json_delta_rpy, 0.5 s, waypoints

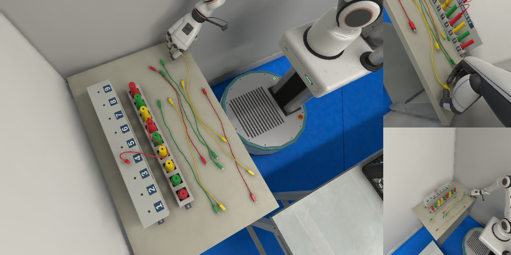R 547 -321 5, 13 -24 -96, 90 43 1, 8, tips 24 46 154, 25 88 157, 9 61 105, -14 57 94, -30 56 85. Base. Camera 849 273 891, -20 -25 -95, -89 45 7

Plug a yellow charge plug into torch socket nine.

{"arm": {"position": {"x": -0.3, "y": -0.2, "z": -6.1}, "rotation": {"roll": 0.3, "pitch": -0.4, "yaw": -0.1}, "grip": 0.04, "thumb": {"thumb_x": 0.0, "thumb_y": 2.0, "thumb_z": 0.0}, "index": {"index_x": 0.6, "index_y": -3.3, "index_z": -0.3}, "middle": {"middle_x": -0.2, "middle_y": 0.2, "middle_z": -0.2}, "ring": {"ring_x": -0.1, "ring_y": 0.7, "ring_z": -1.0}, "little": {"little_x": 0.3, "little_y": 0.0, "little_z": 0.2}}, "base": {"forward": -0.3, "left": -0.6, "turn_left": 0.0}}
